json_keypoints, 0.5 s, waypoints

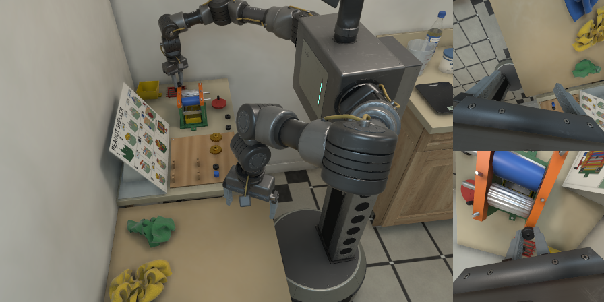R 564 -552 146, 0 0 -100, 86 51 0, 22. L 401 339 313, 0 0 -100, 84 -54 0, 110. Base. Camera 508 874 1059, -7 -71 -70, -99 16 -6
{"right": {"points": [564.2, -551.3, 266.0, 546.2, -562.4, 146.0, 582.6, -541.0, 146.0]}, "left": {"points": [400.1, 339.6, 433.3, 455.4, 304.4, 313.6, 345.9, 374.5, 313.1]}, "base": [0.0, 0.0, 0.000]}

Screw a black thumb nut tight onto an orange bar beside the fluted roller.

{"right": {"points": [564.1, -550.7, 265.7, 551.1, -576.5, 145.7, 577.3, -525.7, 145.6]}, "left": {"points": [400.0, 339.9, 433.4, 455.3, 304.7, 313.7, 345.8, 374.7, 313.0]}}
